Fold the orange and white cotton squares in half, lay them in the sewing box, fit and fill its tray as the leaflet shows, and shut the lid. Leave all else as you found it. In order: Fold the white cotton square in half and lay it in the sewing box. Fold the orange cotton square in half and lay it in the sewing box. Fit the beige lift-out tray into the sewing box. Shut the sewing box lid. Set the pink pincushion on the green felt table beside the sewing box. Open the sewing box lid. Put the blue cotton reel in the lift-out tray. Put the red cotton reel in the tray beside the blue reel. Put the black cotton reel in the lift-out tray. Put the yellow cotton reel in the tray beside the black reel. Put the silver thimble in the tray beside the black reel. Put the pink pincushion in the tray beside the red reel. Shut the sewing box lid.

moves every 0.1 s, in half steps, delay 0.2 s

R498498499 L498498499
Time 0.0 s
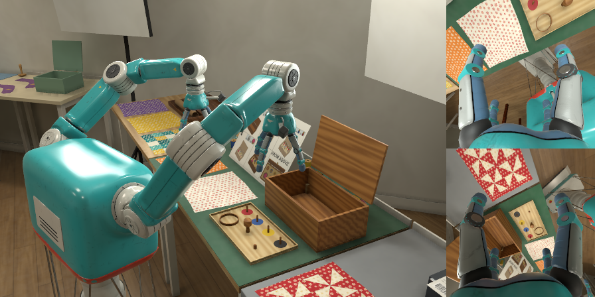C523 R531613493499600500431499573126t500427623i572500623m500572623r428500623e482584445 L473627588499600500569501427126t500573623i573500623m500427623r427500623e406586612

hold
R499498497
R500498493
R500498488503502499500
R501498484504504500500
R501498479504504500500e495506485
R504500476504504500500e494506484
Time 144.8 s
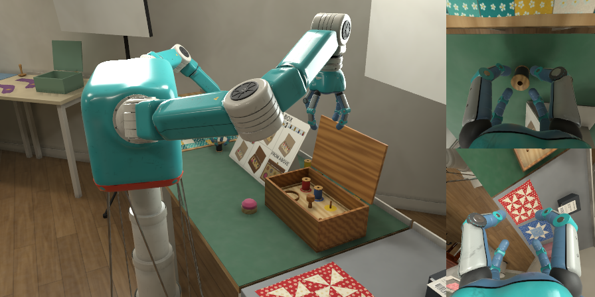C523 R558587488500600500565500424065t500460623i539500623m500539623r460500623e511562440 L487695716487599501536504593046t500530623i529500623m500470623r470500623e447588698

hold
hold
Lt500495500i495500500m500505500r504500500
hold
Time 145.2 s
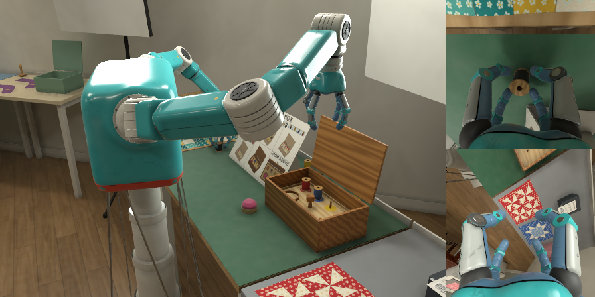C523 R558587488500600500565500424065t500460623i539500623m500539623r460500623e511562440 L487697716487599501536504593046t500530623i529500623m500470623r470500623e448590698

Lt500495500m500505500r504500500
Lt500495500i495500500m500505500r504500500
Lt500495500i495500500m500505500r504500500
Lt500495500i495500500m500505500r504500500
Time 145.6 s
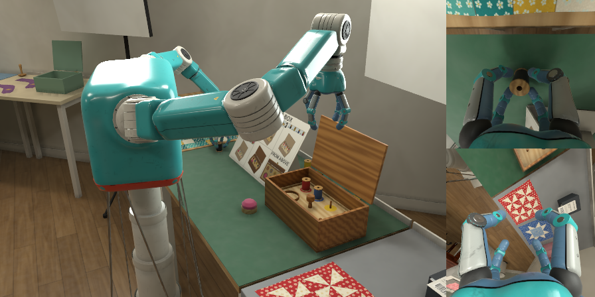C523 R558587488500600500565500424065t500460623i539500623m500539623r460500623e511562440 L487697716487599501536504593036t500525623i525500623m500475623r474500623e448590698

Lt500495500i495500500m500506500r504500500
Lt500500499i495500500m500501499r504500500
Lt500498499i498500499m500503498r501500499
Lt500493497i491500496m500511495r509500496
Lt500488495i484500492m500518492r516500493
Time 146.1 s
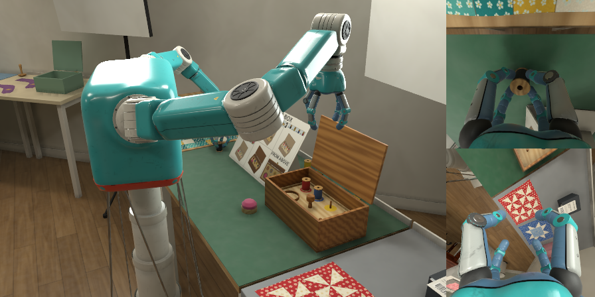C523 R558587488500600500565500424065t500460623i539500623m500539623r460500623e511562440 L487697716487599501536504593029t500521624i520500624m500478624r477500623e448590698

L498498499t500485494i481500490m500521490r520500491
Lt500486493r519500491
hold
hold
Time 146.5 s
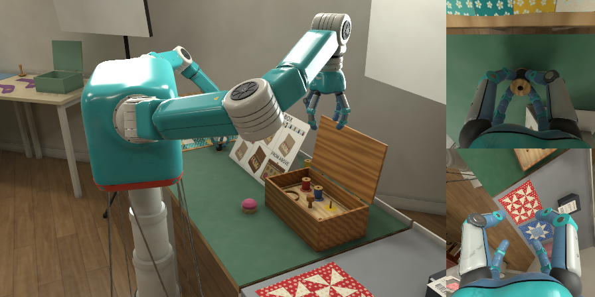C523 R558587488500600500565500424065t500460623i539500623m500539623r460500623e511562440 L487697716487599501536504593027t500520623i519500623m500480623r479500622e448590698

L503480492500506500500
L509464482500516500500
L518458461501530498500
L525456443501542498500
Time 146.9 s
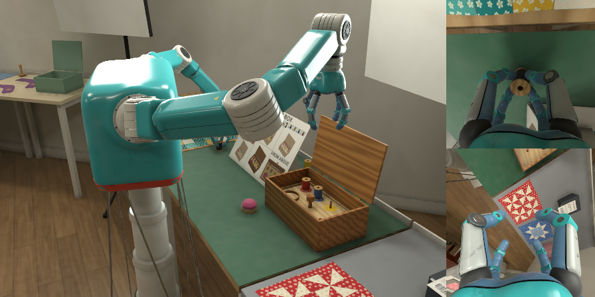C523 R558587488500600500565500424065t500460623i539500623m500539623r460500623e511562440 L488694715487599502539504592026t500519623i519500623m500480623r479500622e448589698

L531452427500552500500
L535450420500558500500
L537452417499560497500
L536450416499562497500
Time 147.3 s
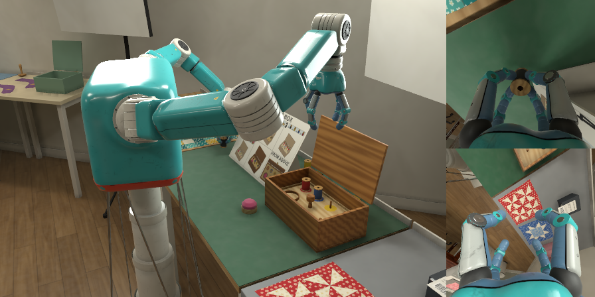C523 R558587488500600500565500424065t500460623i539500623m500539623r460500623e511562440 L494685702489599506567503574026t500519623i519500623m500480623r479500622e447582699

L536450416500562500500
L537452417500560500500
L536452416500560500500
L536452416498556499500e535484487
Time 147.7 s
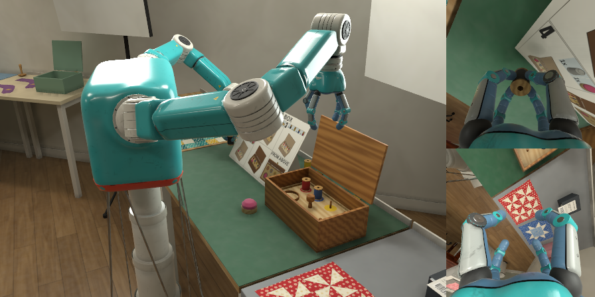C523 R558587488500600500565500424065t500460623i539500623m500539623r460500623e511562440 L502675683494599510594502535026t500519623i519500623m500480623r479500622e450578698

L536452416498536499500e545486482
L536452419500514500500
L536452419
L534454422
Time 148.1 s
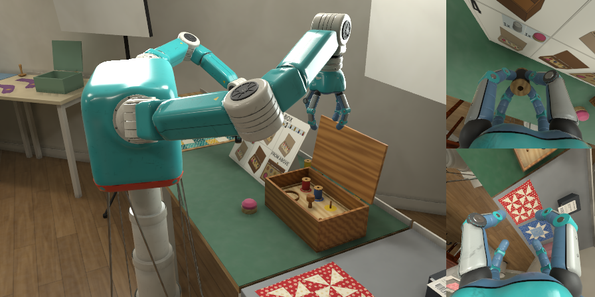C523 R558587488500600500565500424065t500460623i539500623m500539623r460500623e511562440 L511665665498599511600502503026t500519623i519500623m500480623r479500622e458575695

L526462438
L519472455
L511484476
hold
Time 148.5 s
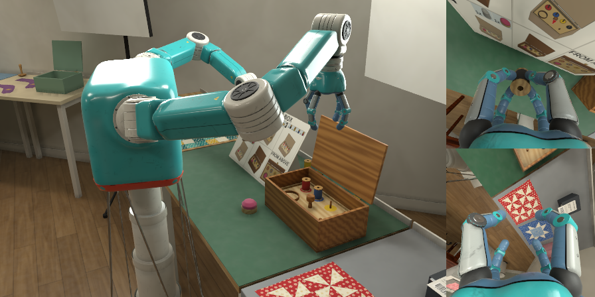C523 R558587488500600500565500424065t500460623i539500623m500539623r460500623e511562440 L518656650498599511600502502026t500519623i519500623m500480623r479500622e469574689

hold
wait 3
L497498501
hold
hold
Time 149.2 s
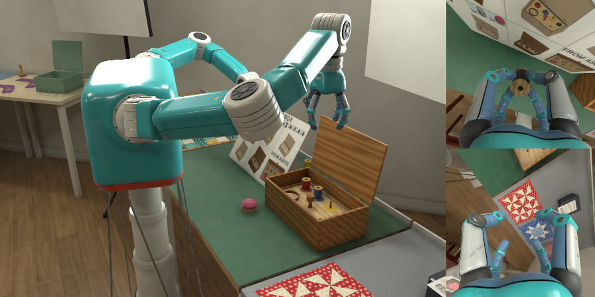C523 R558587488500600500565500424065t500460623i539500623m500539623r460500623e511562440 L519655648498599511600502502026t500519623i519500623m500480623r479500622e471573688

hold
B500500494
B499500485
L498498499 B499500473
R493496496 B499499462
L499498497 B499498453
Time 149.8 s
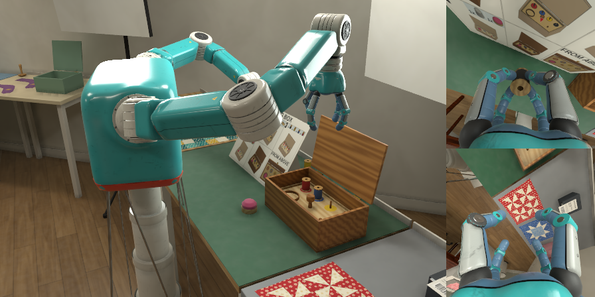C523 R557587487500600500563500423065t500460623i539500623m500539623r460500623e509562439 L520656647498599511600502501026t500519623i519500623m500480623r479500622e473574688

B498496445
L503498499 B498495436
B498493430
R497498498 L499496497 B498491427
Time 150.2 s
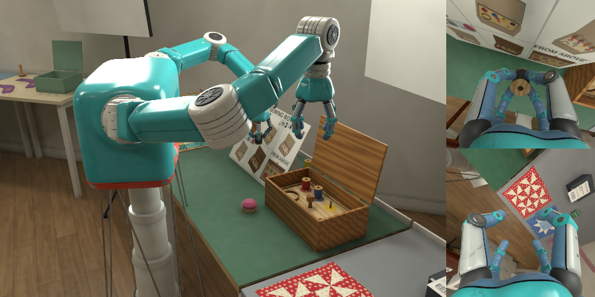C523 R546587471500600500553500415065t500460623i539500623m500539623r460500623e493562431 L531656635499599511599502488026t500519623i519500623m500480623r479500622e490574682

B498488423
B499486419
R498496499 B499484418
B500481423
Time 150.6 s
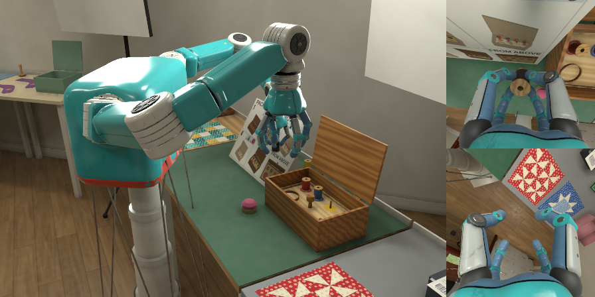C523 R525587451500600500534500406065t500460623i539500623m500539623r460500623e465562422 L546655614502599511594502467026t500519623i519500623m500480623r479500622e515574669

R500498500 B500478428
B500476436
B500473446
B500471452
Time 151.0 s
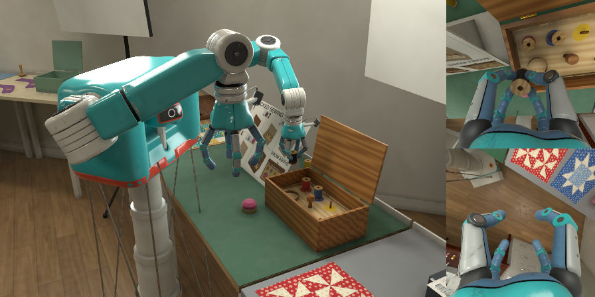C523 R498587433500600500510500401065t500460623i539500623m500539623r460500623e433562420 L557655587504599510584502445026t500519623i519500623m500480623r479500622e541574647

R500498500 B499469463
R502498501 L499498502 B499467472
B499466475
R497496501 Lm499519491 B498465489
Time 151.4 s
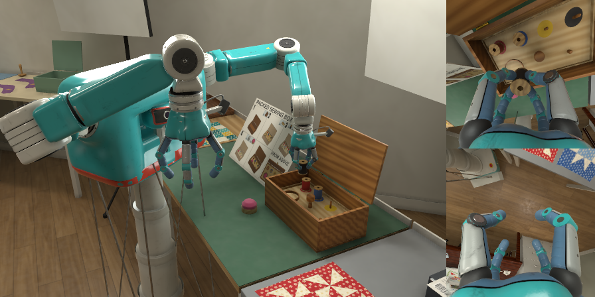C523 R481587425500600500496500400065t500460623i539500623m500539623r460500623e414562422 L562655569506599510575502434026t500519623i519500623m500480623r479500622e554574630

L499498502
L498498506
R498496503
hold
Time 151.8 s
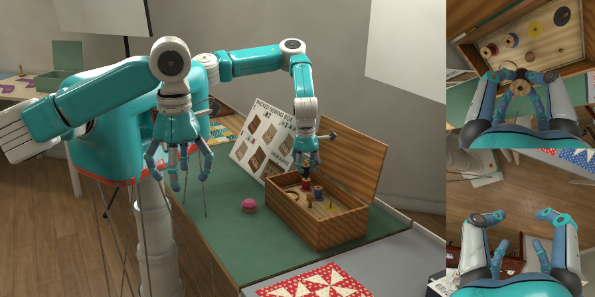C523 R477587423500600500492500400065t500460623i539500623m500539623r460500623e410562423 L563656564506599510572502431026t500519623i519500623m500480623r479500622e558574626

hold
hold
hold
hold
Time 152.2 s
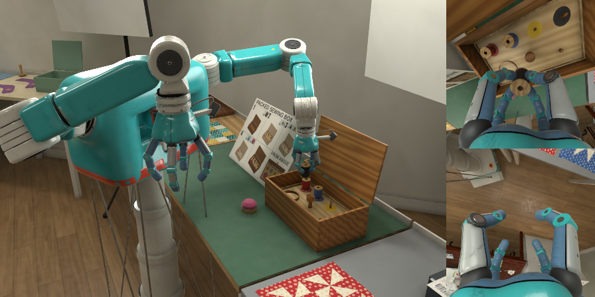C523 R476587423500600500491500400065t500460623i539500623m500539623r460500623e409562423 L563656564506599509572502431026t500519623i519500623m500480623r479500622e558574625

hold
L503498499500502500500 B500500500
L514504490500516500500
L530510476500534500500
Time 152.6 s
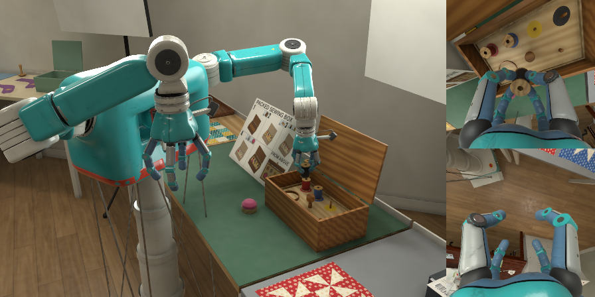C523 R476587423500600500491500400065t500460623i539500623m500539623r460500623e409562423 L563656563506599509572502430026t500519623i519500623m500480623r479500622e558574625

R493496503 L544516464500554500500
L554518457498568499500
R499498502 L564522453498572499500
L568524451497574501500
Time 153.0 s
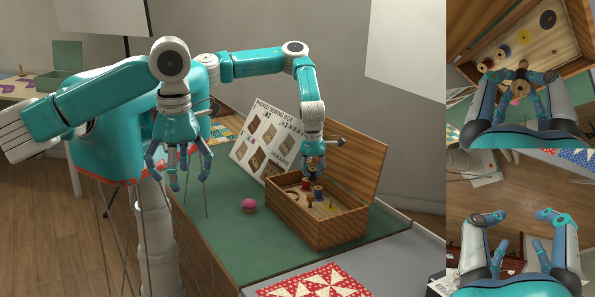C523 R476587423500600500491500400065t500460623i539500623m500539623r460500623e409562423 L570658558508599508553502415026t500519623i519500623m500480623r479500622e559576621

L565526451499576502500
L561524454498574499500
L551522462498562499500
R499496502 L539524473500550500500
